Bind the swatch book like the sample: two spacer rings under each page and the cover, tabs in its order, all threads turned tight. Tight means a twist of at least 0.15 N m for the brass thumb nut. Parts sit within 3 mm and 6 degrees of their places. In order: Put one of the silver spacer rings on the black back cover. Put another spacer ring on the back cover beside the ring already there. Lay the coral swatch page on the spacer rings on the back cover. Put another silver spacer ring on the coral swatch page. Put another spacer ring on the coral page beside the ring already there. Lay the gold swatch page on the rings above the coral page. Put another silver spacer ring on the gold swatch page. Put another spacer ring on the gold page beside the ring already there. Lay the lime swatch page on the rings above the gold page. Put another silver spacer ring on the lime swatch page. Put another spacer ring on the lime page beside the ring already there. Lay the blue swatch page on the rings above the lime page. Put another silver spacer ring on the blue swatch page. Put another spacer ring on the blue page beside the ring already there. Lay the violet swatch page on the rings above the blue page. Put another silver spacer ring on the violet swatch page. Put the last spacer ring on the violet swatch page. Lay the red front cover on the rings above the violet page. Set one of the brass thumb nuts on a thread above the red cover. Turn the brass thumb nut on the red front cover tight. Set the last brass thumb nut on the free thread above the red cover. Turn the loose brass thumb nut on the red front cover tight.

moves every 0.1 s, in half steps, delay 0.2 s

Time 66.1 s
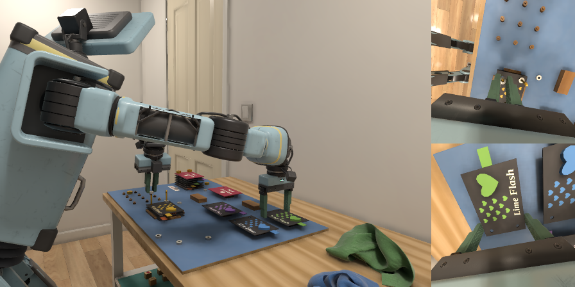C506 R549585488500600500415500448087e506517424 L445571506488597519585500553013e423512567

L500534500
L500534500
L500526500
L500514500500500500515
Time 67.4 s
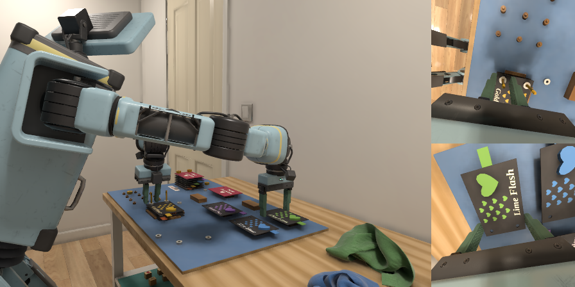C506 R548583488500600500415500448087e507517424 L445578506488598518585500553028e423517567

R414474511 L528432534495500497500
R402486514 L547450559493500496500
R396492516499498502500 L558476578493500496500e462476541
R395492517 L559498583495500497500e465488534
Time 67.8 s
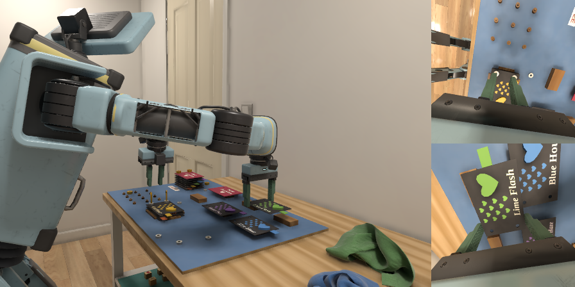C506 R530576490500600500415501448087e508513416 L451563513492599514585500552028e418508574

R393492514e501496503 L563510585496500496500e469500527
R393492514 L563516585494500495500e473506522
R395492515 L561516584494500495500e479504516
R395494515 L561516584496500496500
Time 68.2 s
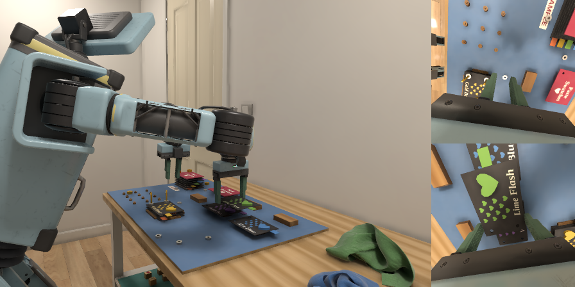C506 R507574493500600500415500447087e509513416 L464563531494600508585500552028e411507580

R396492516500500500500 L563516585496500496500
R395494515 L559518583494500495500
R396492516 L553514573494500495500
R396492516 L547512563496500496500
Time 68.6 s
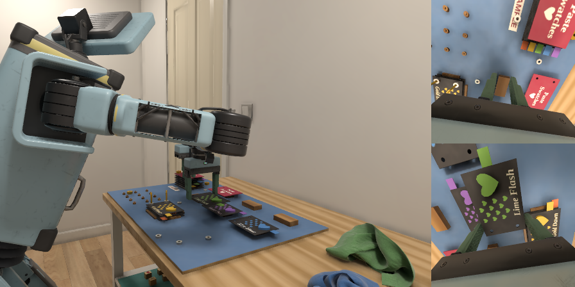C506 R484573496500600500415500447087e507514422 L478567549497600503585501552028e410509581

R407494512 L532510543497500496500
R419496511e485502548 L521506526
R438496507 L511502510499500497500
R457496506
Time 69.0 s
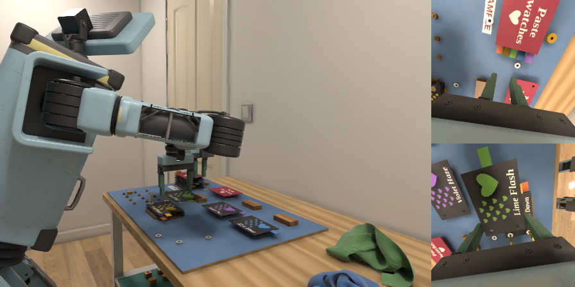C506 R463572499500600500415500447087e504516433 L485569559499600500585500552028e411510580

R477500502
R488500501
hold
hold
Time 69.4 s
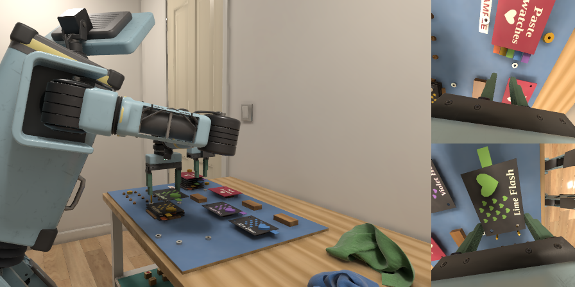C506 R457571500500600500415500447087e503516437 L486569559500600500585500552028e411510580

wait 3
R494502513
R487502522
R482502527
R483504525
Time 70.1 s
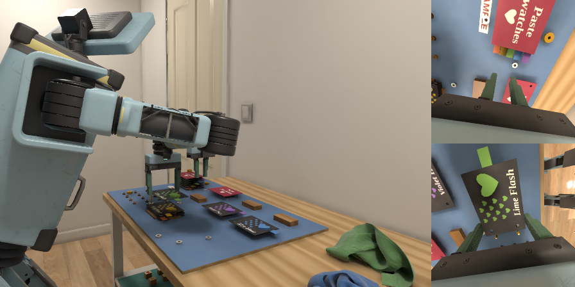C506 R456571502500600500415500447087e502517440 L486569559500600500585500552028e411510580

R488504519
R494504513
R497506505
R499508502
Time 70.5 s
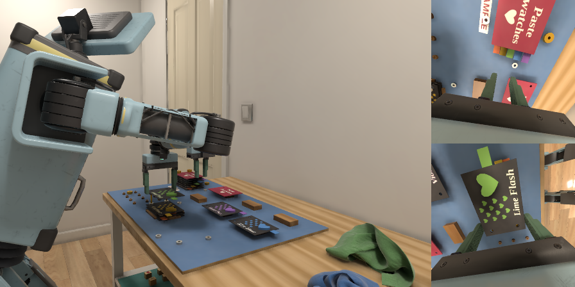C506 R453572506500600500415500447087e499517444 L486569559500600500585500552028e411510580

R500510500
R500512500
R500514500
R500514500
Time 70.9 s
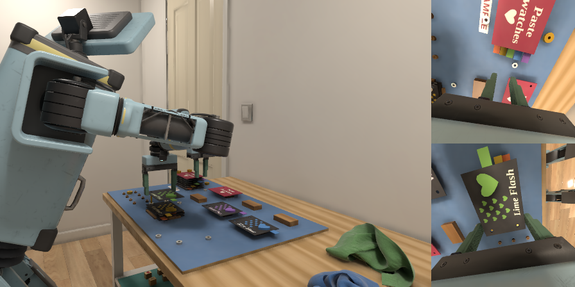C506 R453574507500600500415500447087e499519444 L486569559500600500585500552028e411510580

hold
hold
R500500500
hold
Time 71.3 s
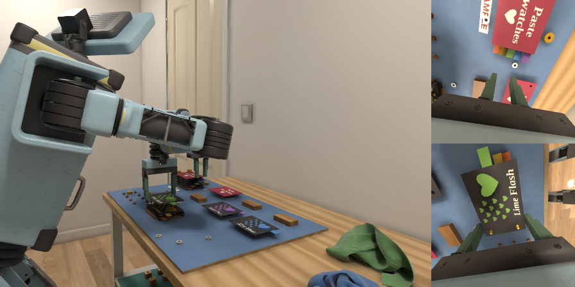C506 R453576507500600500415500447087e499520444 L486569559500600500585500552028e411510580

R500502500
R500510500
R500518500
R500522500
R500524500
R500520500
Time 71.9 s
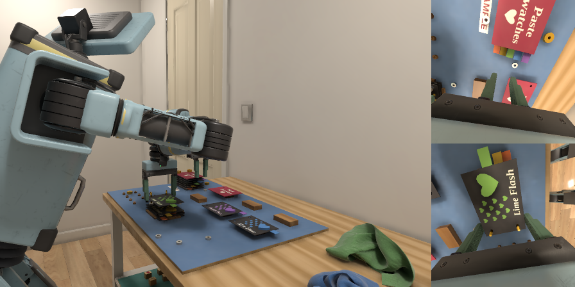C506 R453579507500600500415500447087e498521444 L486569559500600500585500552028e411510580

R500512500500500500513
hold
hold
R500500500
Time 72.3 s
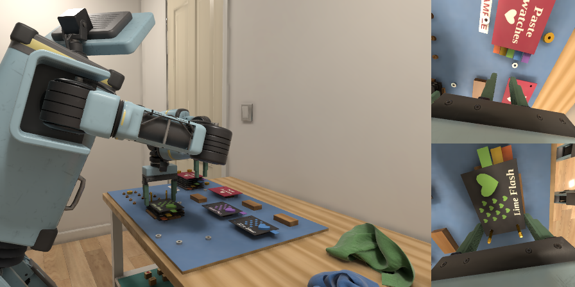C506 R453583507500600500415500447095e498523444 L486569559500600500585500552028e411510580

hold
hold
R500486496498504499500
R502470487496510498500
R507464463494514499500e515476483
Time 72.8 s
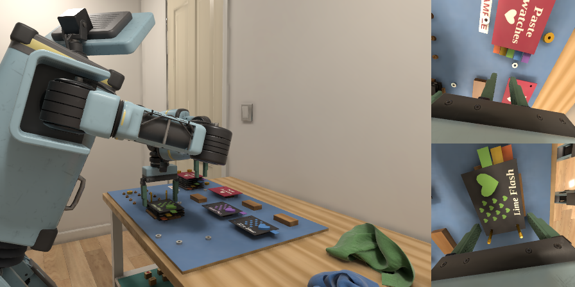C506 R453581506500600500415500448100e498523444 L486569559500600500585500552028e411510580

R510470438492516498500e524478465
R513482419492518498500
R514492409492520498460
R514498404490520497460
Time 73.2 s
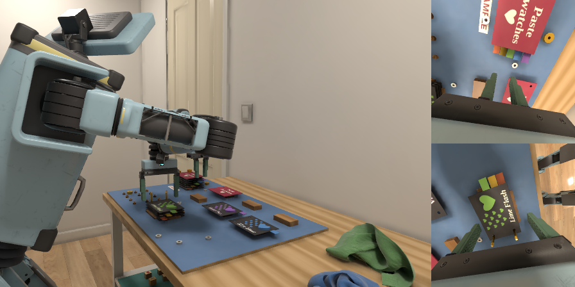C506 R455575494501600495409499459100e503519437 L486569559500600500585500552028e411510580

R514500404490520497460
R514500404490520497460
R513500406490520497460
R515504407490520497474e510490420
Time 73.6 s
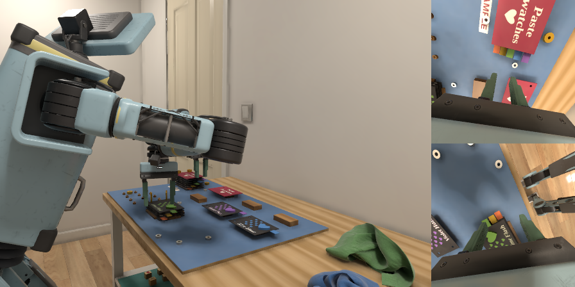C506 R458575473502599488404499473054e507519421 L486569559500600500585500552028e411510580

R516508410490520497500
R513522419492518498500
R510536436492516498500
R506538461492514498500
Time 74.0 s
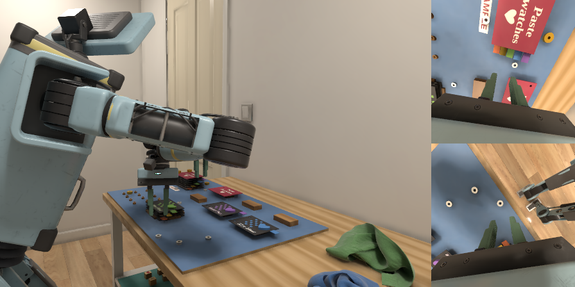C506 R461577454501598482401499488028e508518403 L486569559500600500585500552028e411510580

R502532483494512499500
R501522494 L499500502
R501512498498502499500
hold
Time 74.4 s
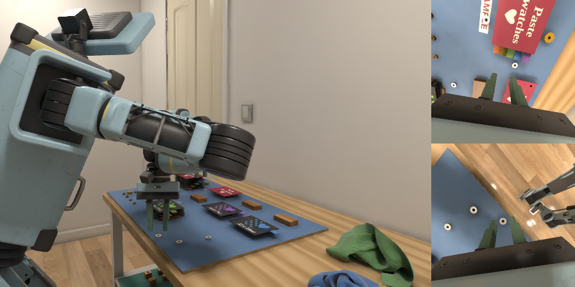C506 R462584448500597477400500497028e506522398 L486569560500600500585500552028e411510580

hold
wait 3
R501508498
R501518498500500500493
R501514498
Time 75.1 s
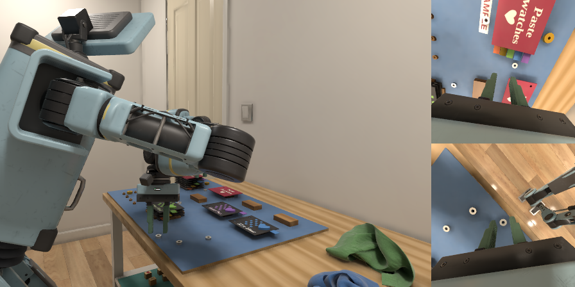C506 R462585448501597477400500497028e506523398 L486569560500600500585500552028e411510580

R502506501
hold
hold
R500500500502500501479
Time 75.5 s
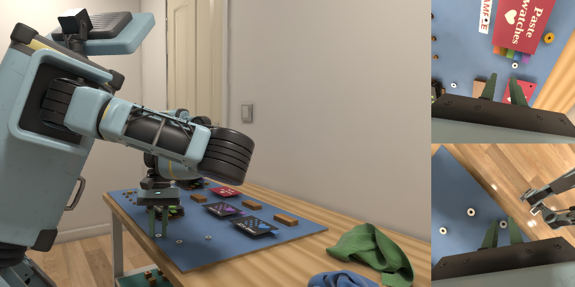C506 R462587448501597477400500497021e506524398 L486569560500600500585500552028e411510580

hold
hold
hold
hold
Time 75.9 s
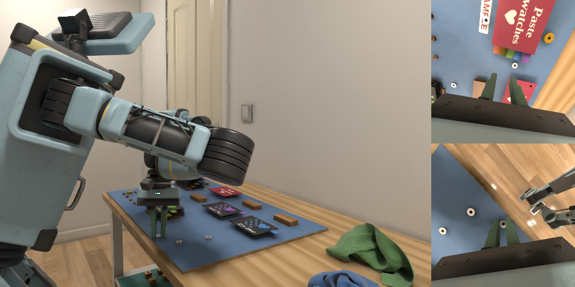C506 R462587448500597478400500497013e506524397 L486569560500600500585500552028e411510580

hold
R500484504498496499500
R498468513498492499500
R496458536500488500500
R495456560500484500500
R494464584500482500500
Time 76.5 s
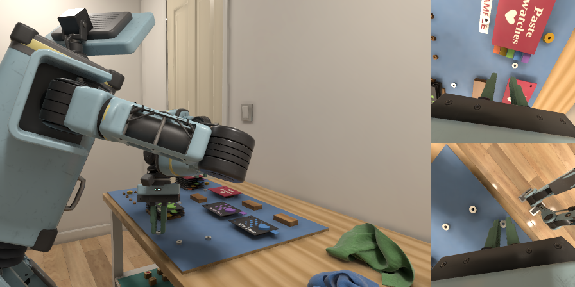C506 R462583450502597477400500493013e507521402 L486569559500600500585500552028e411510580

R491472598500480500500e497484606
R490478602500480500500e493464608
R490478602502480501500e487454603
R491478603502480501500e478466594
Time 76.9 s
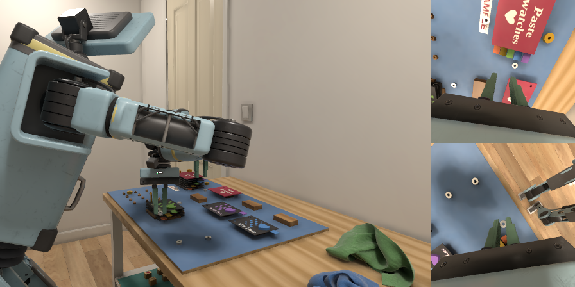C506 R460575469505597477402500478013e507516425 L486569560500600500585500553028e411510580

R491478603500480500500
R491478603501480498500
R490480602503480499500
R491482594502482501500
